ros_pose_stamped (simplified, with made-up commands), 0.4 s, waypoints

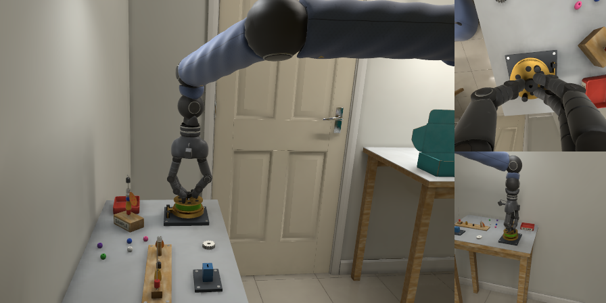R 665 -730 86, 0 1 -100, 91 -41 0, 13, tips 0 -20 176, 15 14 177, -15 17 177. Base. Camera 1007 336 505, -39 -89 -25, -92 39 5
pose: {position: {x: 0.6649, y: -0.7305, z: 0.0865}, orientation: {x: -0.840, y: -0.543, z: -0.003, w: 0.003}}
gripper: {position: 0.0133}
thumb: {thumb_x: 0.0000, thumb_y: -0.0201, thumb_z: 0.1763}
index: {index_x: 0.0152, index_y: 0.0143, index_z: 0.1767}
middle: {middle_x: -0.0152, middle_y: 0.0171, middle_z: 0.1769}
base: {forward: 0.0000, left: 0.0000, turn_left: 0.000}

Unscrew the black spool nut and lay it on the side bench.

pose: {position: {x: 0.6657, y: -0.7324, z: 0.0879}, orientation: {x: -0.842, y: -0.539, z: -0.002, w: 0.001}}
gripper: {position: 0.0007}
thumb: {thumb_x: 0.0000, thumb_y: -0.0068, thumb_z: 0.1710}
index: {index_x: 0.0152, index_y: 0.0086, index_z: 0.1744}
middle: {middle_x: -0.0152, middle_y: 0.0091, middle_z: 0.1738}
base: {forward: -0.0001, left: 0.0000, turn_left: -0.001}
